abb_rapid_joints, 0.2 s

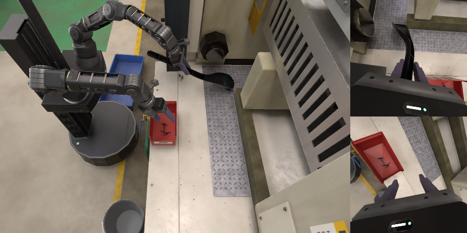R joints 65 20 63 84 142 -61 -76, 589 -420 1085, 42 0 -91, 88 -26 41, 68. L joints -22 56 21 52 128 -65 36, 704 -71 1042, 47 -2 -88, -16 -98 -7, 32. Torso joints 541. Camera 627 -937 1937, 1 53 -85, 100 0 1
T_ROB_R: MoveAbsJ [65.4,20.4,63.1,84.1,142.1,-60.8,-76.4], vmax, fine, tool0;
T_ROB_R: g_MoveTo 68.0;
T_ROB_L: MoveAbsJ [-21.6,56.2,20.6,52.2,127.6,-65.4,35.6], vmax, fine, tool0;
T_ROB_L: g_MoveTo 31.9;
Set_torso [540.6];

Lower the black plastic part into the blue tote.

T_ROB_L: MoveAbsJ [-22.4,58.2,20.5,49.7,125.7,-68.2,27.4], vmax, fine, tool0;
T_ROB_L: g_MoveTo 0.0;
